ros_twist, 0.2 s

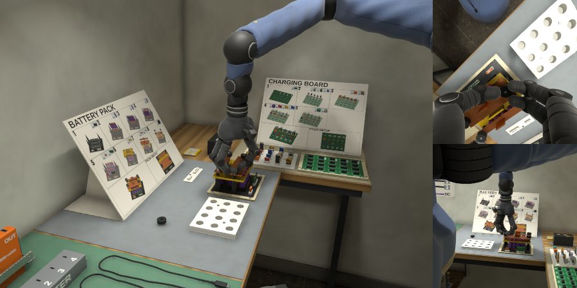R 673 -293 884, 0 -4 -100, 72 70 -3, 12, tips 0 -19 159, 15 14 159, -15 18 161. Base. Camera 459 615 1320, 27 -90 -35, -96 -30 1

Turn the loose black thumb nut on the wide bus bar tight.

twist: {linear: {x: 0.004, y: 0.003, z: -0.002}, angular: {x: 0.02, y: -0.11, z: -1.54}}
gripper: {position: 0.000}
thumb: {thumb_x: 0.000, thumb_y: 0.000, thumb_z: 0.000}
index: {index_x: 0.000, index_y: 0.000, index_z: 0.000}
middle: {middle_x: 0.000, middle_y: 0.000, middle_z: 0.000}
cmd_vel: {linear: {x: 0.000, y: 0.000}, angular: {z: 0.00}}
